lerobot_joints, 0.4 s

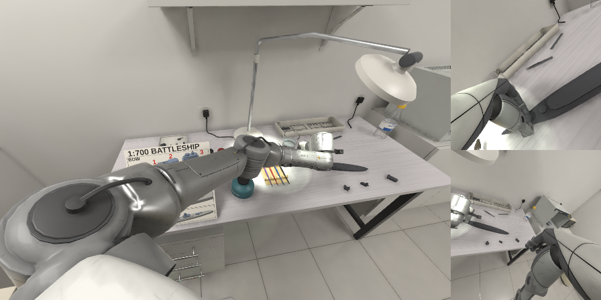R joints 54 68 -25 127 65 -98 58, 602 -303 356, 0 0 -100, 100 0 0, 104, tips 9 -10 133, 25 112 135, 7 113 135, -11 113 131. L joints 72 10 -80 40 42 -65 89, 847 65 19, 0 -1 -100, -87 -49 0, 0, tips 18 -43 122, 20 -56 123, 7 -47 75, -11 -44 67. Torso joints 674. Base. Head 34 41. Camera 125 46 630, 62 43 -66, 57 -82 0
{"right_j1.pos": 53.6, "right_j2.pos": 67.6, "right_j3.pos": -24.7, "right_j4.pos": 127.2, "right_j5.pos": 65.4, "right_j6.pos": -98.4, "right_j7.pos": 58.3, "right_grip.pos": 100, "right_thumb_x.pos": 8.8, "right_thumb_y.pos": -10.0, "right_thumb_z.pos": 133.1, "right_index_x.pos": 24.9, "right_index_y.pos": 112.2, "right_index_z.pos": 134.9, "right_middle_x.pos": 6.5, "right_middle_y.pos": 112.7, "right_middle_z.pos": 135.3, "right_ring_x.pos": -11.4, "right_ring_y.pos": 113.1, "right_ring_z.pos": 131.3, "left_j1.pos": 71.7, "left_j2.pos": 10.3, "left_j3.pos": -79.9, "left_j4.pos": 40.1, "left_j5.pos": 41.8, "left_j6.pos": -65.0, "left_j7.pos": 88.7, "left_grip.pos": 0, "left_thumb_x.pos": 18.5, "left_thumb_y.pos": -43.4, "left_thumb_z.pos": 122.2, "left_index_x.pos": 19.7, "left_index_y.pos": -55.7, "left_index_z.pos": 123.1, "left_middle_x.pos": 7.3, "left_middle_y.pos": -46.9, "left_middle_z.pos": 75.3, "left_ring_x.pos": -10.9, "left_ring_y.pos": -44.0, "left_ring_z.pos": 66.8, "t1.pos": 673.6, "forward.pos": 0.0, "left.pos": 0.0, "turn_left.pos": 0.0, "pan.pos": 34.5, "tilt.pos": 41.2}

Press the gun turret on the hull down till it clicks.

{"right_j1.pos": 53.7, "right_j2.pos": 67.6, "right_j3.pos": -24.6, "right_j4.pos": 127.2, "right_j5.pos": 65.5, "right_j6.pos": -98.4, "right_j7.pos": 58.3, "right_grip.pos": 100, "right_thumb_x.pos": 8.8, "right_thumb_y.pos": -9.9, "right_thumb_z.pos": 133.1, "right_index_x.pos": 24.9, "right_index_y.pos": 112.2, "right_index_z.pos": 134.9, "right_middle_x.pos": 6.5, "right_middle_y.pos": 112.7, "right_middle_z.pos": 135.4, "right_ring_x.pos": -11.4, "right_ring_y.pos": 113.0, "right_ring_z.pos": 131.4, "left_j1.pos": 72.3, "left_j2.pos": 11.1, "left_j3.pos": -81.4, "left_j4.pos": 41.6, "left_j5.pos": 43.2, "left_j6.pos": -65.3, "left_j7.pos": 89.5, "left_grip.pos": 0, "left_thumb_x.pos": 18.3, "left_thumb_y.pos": -47.0, "left_thumb_z.pos": 120.9, "left_index_x.pos": 19.8, "left_index_y.pos": -52.7, "left_index_z.pos": 122.0, "left_middle_x.pos": 7.2, "left_middle_y.pos": -46.8, "left_middle_z.pos": 74.1, "left_ring_x.pos": -10.9, "left_ring_y.pos": -44.7, "left_ring_z.pos": 65.5, "t1.pos": 673.0, "forward.pos": 0.0, "left.pos": 0.0, "turn_left.pos": 0.0, "pan.pos": 34.5, "tilt.pos": 41.3}
